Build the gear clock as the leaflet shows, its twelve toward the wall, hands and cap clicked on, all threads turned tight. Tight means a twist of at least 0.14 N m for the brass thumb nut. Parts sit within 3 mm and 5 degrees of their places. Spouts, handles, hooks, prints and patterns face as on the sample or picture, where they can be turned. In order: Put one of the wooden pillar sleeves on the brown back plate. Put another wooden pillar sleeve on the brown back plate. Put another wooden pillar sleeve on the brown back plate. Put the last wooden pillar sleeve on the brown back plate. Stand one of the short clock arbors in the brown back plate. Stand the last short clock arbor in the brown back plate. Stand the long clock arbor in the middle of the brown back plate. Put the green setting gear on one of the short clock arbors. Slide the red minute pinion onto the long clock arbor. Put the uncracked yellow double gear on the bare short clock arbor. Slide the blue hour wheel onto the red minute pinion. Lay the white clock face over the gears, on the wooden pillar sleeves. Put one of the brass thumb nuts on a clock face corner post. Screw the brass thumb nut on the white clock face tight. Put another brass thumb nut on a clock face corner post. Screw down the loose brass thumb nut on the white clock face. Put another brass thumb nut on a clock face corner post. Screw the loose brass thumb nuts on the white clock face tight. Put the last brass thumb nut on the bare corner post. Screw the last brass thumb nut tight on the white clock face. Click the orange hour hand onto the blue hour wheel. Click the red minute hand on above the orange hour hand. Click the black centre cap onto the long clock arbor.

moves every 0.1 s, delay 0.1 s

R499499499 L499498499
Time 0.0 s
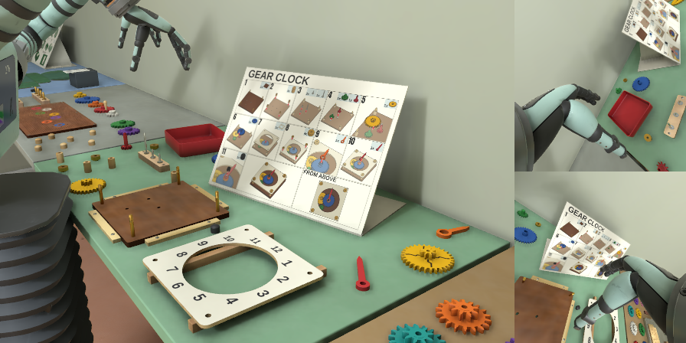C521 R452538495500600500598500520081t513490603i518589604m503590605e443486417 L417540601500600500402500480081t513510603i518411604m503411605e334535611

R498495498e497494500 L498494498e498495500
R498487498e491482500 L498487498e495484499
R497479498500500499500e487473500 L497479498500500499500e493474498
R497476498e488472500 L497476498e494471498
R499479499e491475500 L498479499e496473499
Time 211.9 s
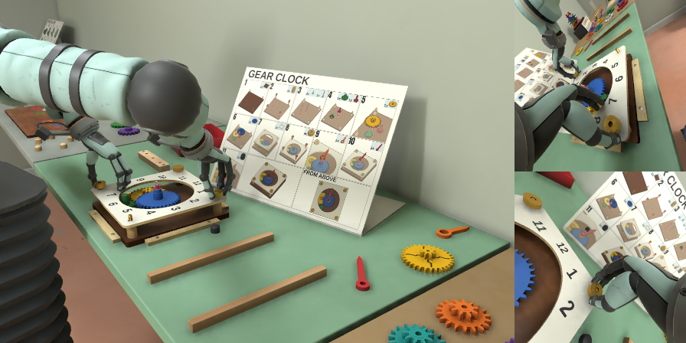C521 R477603490500600500568500573017t508523604i520551605m506553605e471534403 L419602503500600500405500532055t513496604i520428605m505429605e351551569

L516499494
L510499486t501495500
L502498482t503495500
L493498483
L485498487t506501500
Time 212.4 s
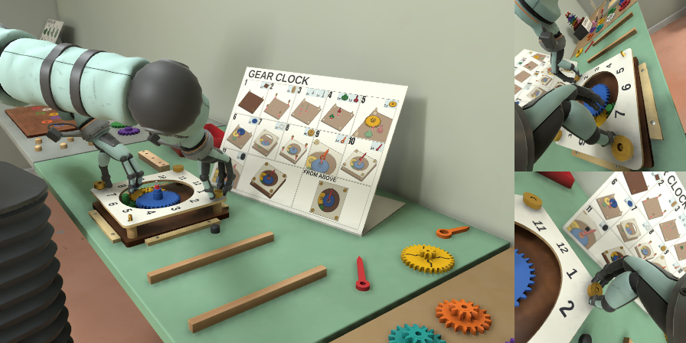C521 R477603490500600500568500573017t508523604i521552605m506553605e471534402 L423602497500600500405500532046t510487604i520428605m505429605e357552564

L481499495t505504501
L480500505t503507500
L486500513t500508500
Rt517527489m499486493 L494499517t498507500
L503499517t495505500
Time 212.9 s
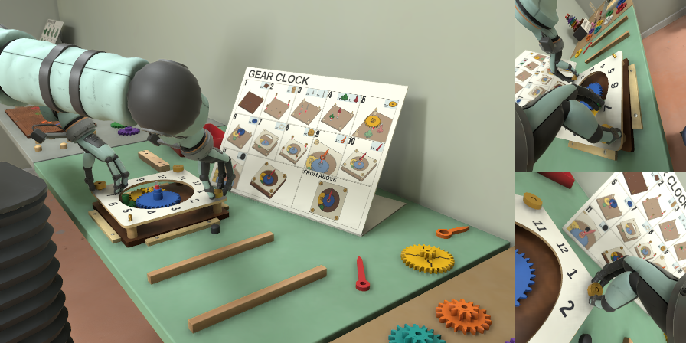C521 R477603490500600500568500573017t508523604i521552605m506554605e471534403 L416602500500600500405500532054t518494604i520428605m505429605e351553568

L511499513t494502500
L515498504t494498500
L515498495t496496500
L510498487t499495500
L503498483t501494500
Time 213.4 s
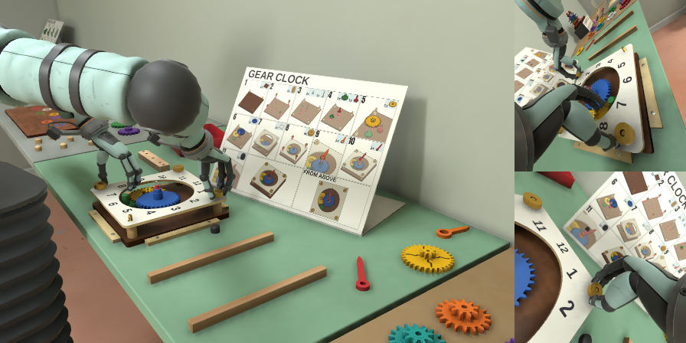C521 R477603490500600500568500573017t508523604i521552605m506553605e471534402 L423602501500600500405500532056t507496604i520428605m505429605e355551566

L494498483t505495501
L486499486t507498501
L481499494t508503501
Rt517528488i496485494m498485493 L479499503t506507500
L484500512t502509500
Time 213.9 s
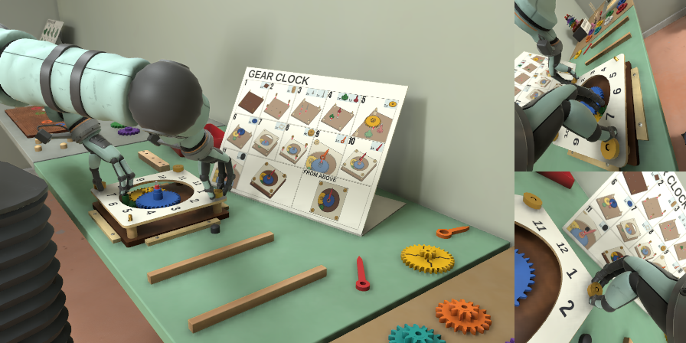C521 R477603490500600500568500573017t508523604i520552605m505553605e471534403 L418602496500600500405500532046t516487605i520428605m505429605e354553566

Rt518528488i497484494 L492500517t499509500
Rt518530486 L503499517t496507500e494491508
Rt519531485i497483493 L511499513t494504500
Rt518530486i496483492 L514499505t494500500
Rt517529487i496483493m501486494 L515499497t495496500
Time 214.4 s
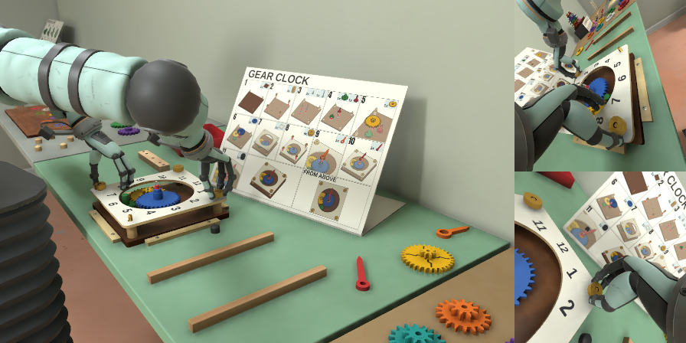C521 R477603490500600500568500573017t508524604i520552605m503553605e471534402 L420602503500600500405500532059t513500604i520428605m505429605e352550568

L511498489t498494500
L504498483t501493500
L495498482t504494500
Rt517528488i497484494m501487494 L487498485
Rt517527489i497485494 L481499493t508501501
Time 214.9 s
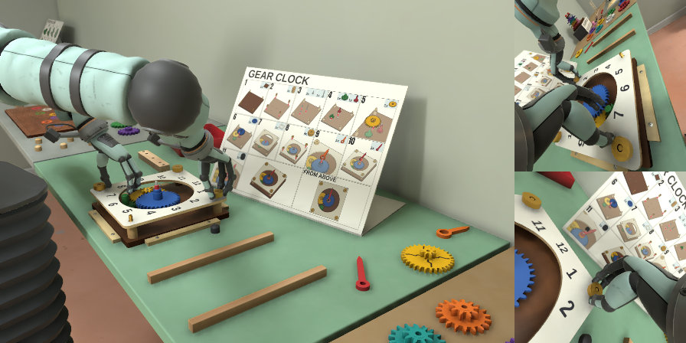C521 R477603490500600500568500573017t509523604i520553606m504552605e471534402 L422602496500600500405500532045t508486603i520428605m505429605e357552564

Rt516526490 L479499502t508506501
R498498500500501500500t515525490m500489495 L482500510t508512501
Rt515524491i497485494 L486501516t506520502
L488501516t503528502
Rt515525490i497484494m500489495 L488501513t498536503
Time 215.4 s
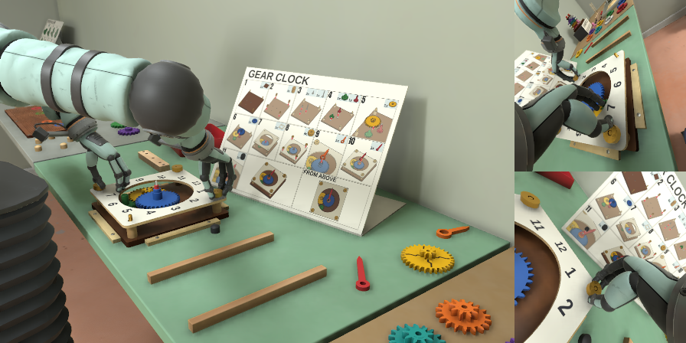C521 R477603489500600501568500573017t510523604i520554606m504552605e471534402 L417602500500600499405501532025t522466600i520428605m505429605e351552569

Rt515528488i497482493m500488494 L485500509t493545502
Rt515529487m500487494 L482500505t491552502
Rt515530486i497481492 Lt488560499
L486500505t487565497
Lt487566497
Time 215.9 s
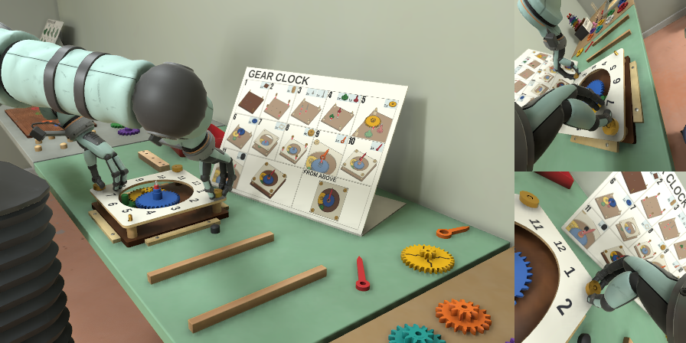C521 R478603489500600501568500573016t512523604i520553606m505551605e471534403 L415602500501600499405501531019t522460600i520428605m505429605e349552570

Lt486564497
Rt514529487
Lt485564496
Lt484563495
Rt514528488i496482493m499489495
Rt514527488 Lt483563495
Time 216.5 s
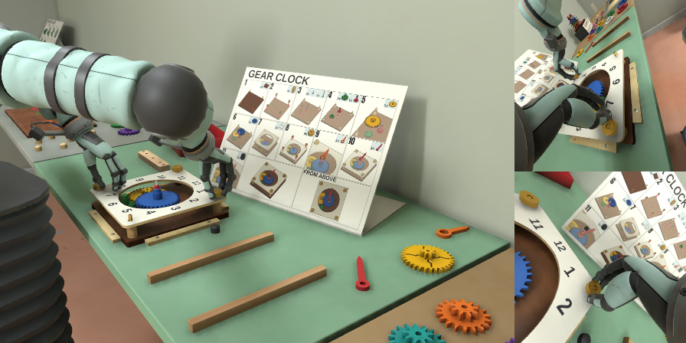C521 R478603489500600501568500573016t512523604i520554606m505551605e471534403 L415601500501600499405501531017t521458602i520428605m505429605e348552570

Rt514527489i497482493 Lt483564495
Rm499489495 Lt482564494
Rt514528488 Lt482563495
Lt482562495
Rt514527489i496481493m500491496 Lt482561495
Lt481561495
Rt513525489i496482493m500492496 Lt481560495
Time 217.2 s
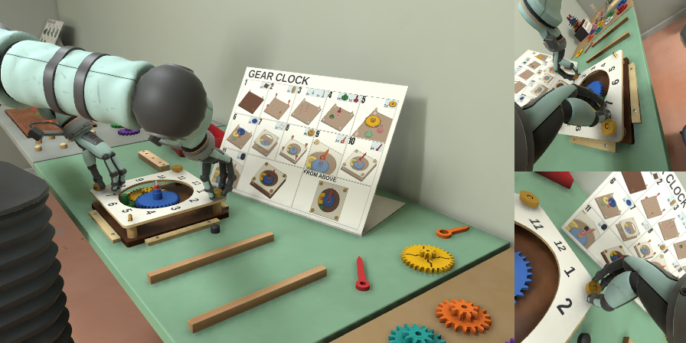C521 R478603489500600501568500573016t512524604i520554606m504550605e471534403 L414602500501600499405501531016t520457602i520428605m505429605e348552570

Rt513524490i497483493m500492496 Lt481559495
Rt512523491i497484494m500493497 Lt481558495
Ri497483494 Lt481557495
Rt513524490i496482493 Lt481556495
Rm500492496 Lt481555495
Lt482552496
Lt483550496
Rt513526489 Lt482549496
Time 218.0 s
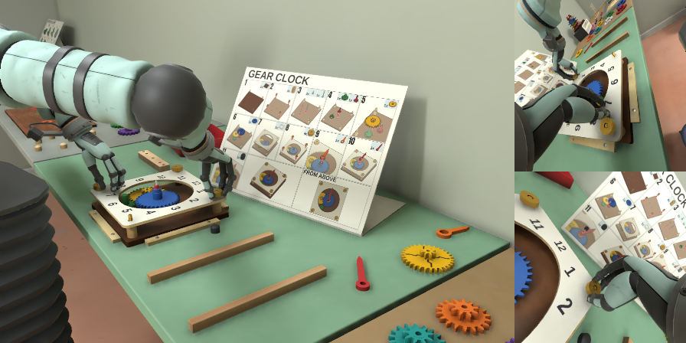C521 R477603489500600501568500573016t512524604i520554606m504550605e471534403 L414602499501600499405501532014t519455603i520428605m505429605e348552570

Ri497481493m500491496 Lt483548497
Lt483547497
Rt514527488 Lt484546497
Rt514526489i496480492 Lt482546496
Lt483545496
Rt513525489i495481492m500492496 Lt482543496
Lt484539497
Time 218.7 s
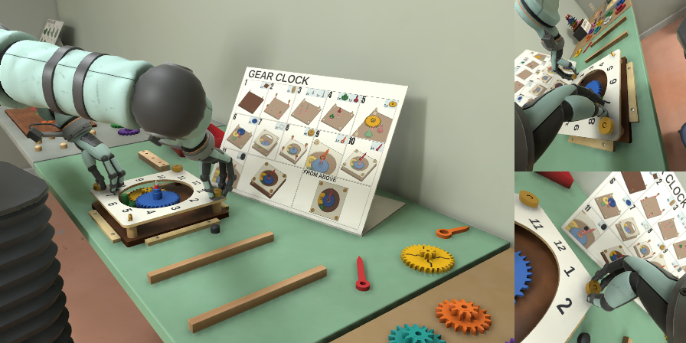C521 R478602489500600501568500573016t512524604i522554606m504550605e471534403 L414602499500600499405500532012t517453602i520428605m505429605e348553570

Rt512524490i496482493m500493497 Lt484538496
R497498501t513526489 Lt486539497
Rt513529487i498480492m500491496 Lt487542498
Lt488540498
Rt513528488 Lt490541498
Rt513527488m501492496 Lt491542498
Lt494543499
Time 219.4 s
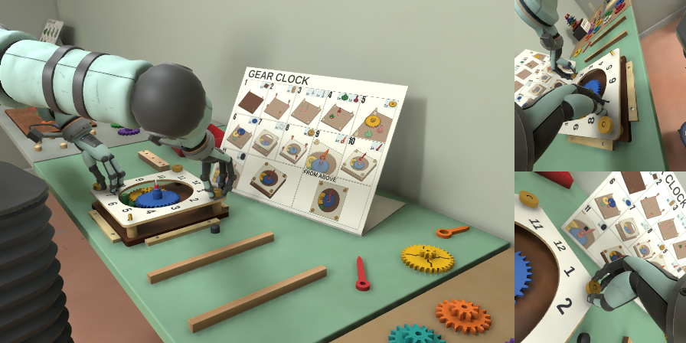C521 R478602489500600501568500573015t512524604i522554606m504550605e471534403 L414603500500600499405500532011t517452600i520428605m505429605e348553570

Rt513525489m500493497 Lm500499501
Rt513525490i495482493 Lt492540499
Rt512524490 Lt490542498
Rm500494497
Lt491543499
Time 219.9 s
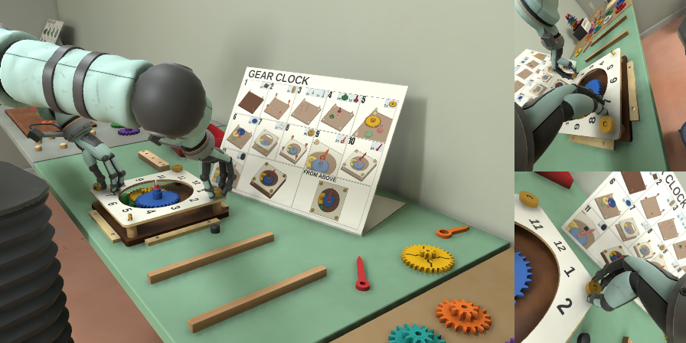C521 R477602489500600501568500573016t512524604i521554606m504550605e471534403 L414602500500600499405500532012t518453600i520428605m505428606e348552570

Lt491543498
Rt513526489i496481493m500492497
Lt495541499
Lt492543498
Lt492541499
Lt491543498
Lt492541499
Rt513525490i497482493m500493497 Lt491543498
Lt492541499
Lt495542499
Lt494543499
Lt492543499
Lt491543498
Lt492541499
Lt491543498
Lt492541499
Lt491543498
Rt512524490 Lt492540499
Lt495542499
Lt494543499
Rt513525490i497481493 Lt492543499
Lt491543498
Lt492541499
Lt491543498
Lt492541499
Lt491543498
Lt492541499
Rt512524490i496482493 Lt495542499
Lt494543499
Lt492543499
Rt513525490i498481493
Rt513526489m500492497 Lt492541499
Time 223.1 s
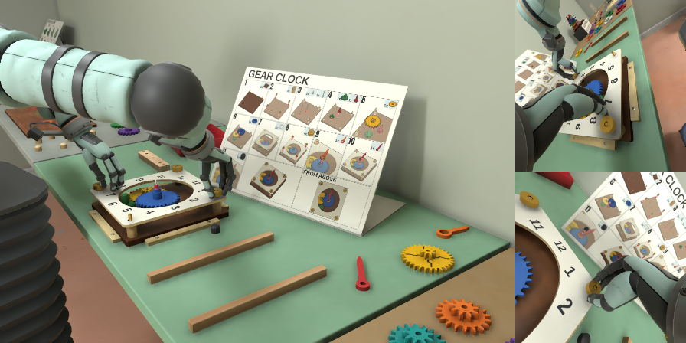C521 R477602489500600501568500573016t512524604i519554606m505551605e471534403 L414602500500600499405501532012t517453600i520428605m505428606e348552570

Lt491543498
Rt513525490i495481492m500493497 L496500505t492540499
Rt512523491i495482493m500494497 L502499502t491543498
Rt512522491i495483493 L505499499t492539498
L506499496t495536497
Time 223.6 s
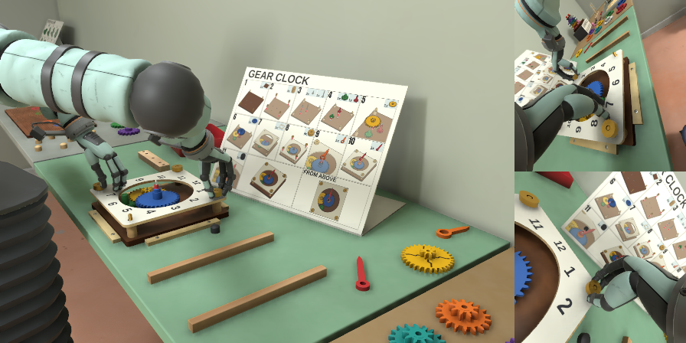C521 R477602489500600500568500573016t512524604i521554606m505551605e471534403 L417602499500600499405500532024t517464602i520428605m505428606e351552568

Rt512523491i496482493 L506499494t493531496
Rt512526489i497481493m499492497 L507498492t492527495
Rt513528488i497481492m499491496 L507498490t493521495
L506498489t494515495
Rt513527489i495480492m500492497 L501498490t497507499
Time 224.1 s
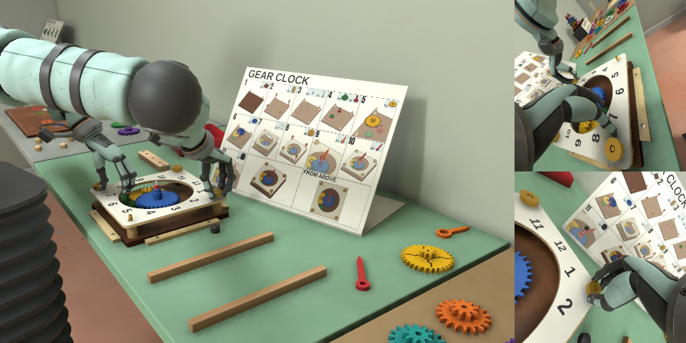C521 R477603489500600500569500573016t512524604i522554606m504550605e471533402 L422602494500600500405500532045t515486604i520428605m505428606e357552563

Rt513526489m500493497 L493498492t500504501
L491499495t501505499
Rt513525490i497481493 Lt501506498
hold
hold
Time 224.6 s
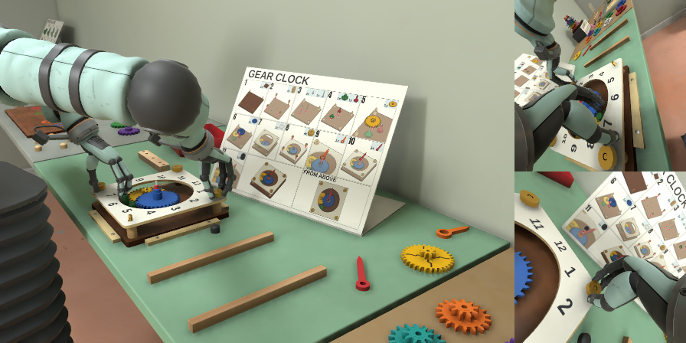C521 R477603489500600500569500573016t512524604i522554606m504550605e471533402 L420602492500600500405500532052t513493605i520428605m505428606e358553563

Rt513524491m501494498 L491499501
Rt512522492i494482493m501495498 L484499502
Rt512521492i494483493 L483500506
Rt511520493i495484494m500495498 L484500511
Ri497485495 L488499514
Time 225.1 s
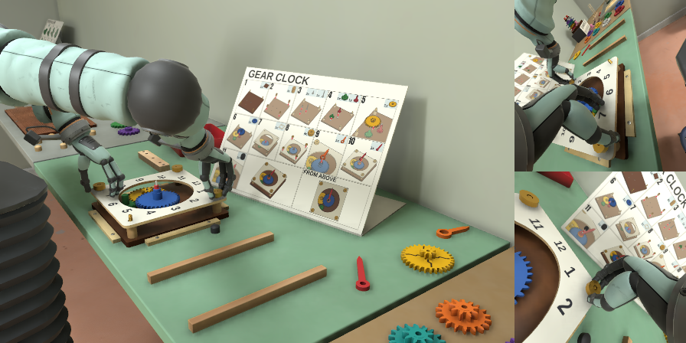C521 R477603489500600500569500573017t511524604i520554606m505551605e471534402 L414602494500600500405500532053t513493605i520428605m505428606e353554566

Rt512522492i497484494m500494497 L492500516
L496500516
Rt512524491i497483494m500493497 L499499514
Rt512526489i498482493m500492496 L499498508
Rt512527488m499491496 L499498502
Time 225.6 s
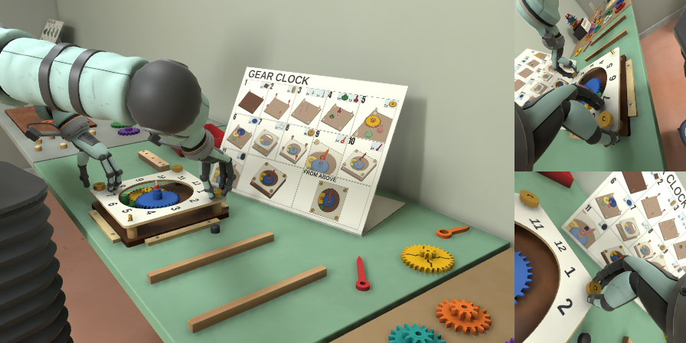C521 R477603489500600500569500573016t511524604i520554606m505551605e471533402 L412602502500600500405500532053t513493605i520428605m505428606e347552570

Ri497481492
Rt512526489
Rt510520493i496485495m500494498
R497498501t504507499i499495499m501498500
R497499501t500499500i501500500m501500500
Rt501499500i501501500m500501500
Rt502499500i500502500m500502499
Rt502498500i500503500
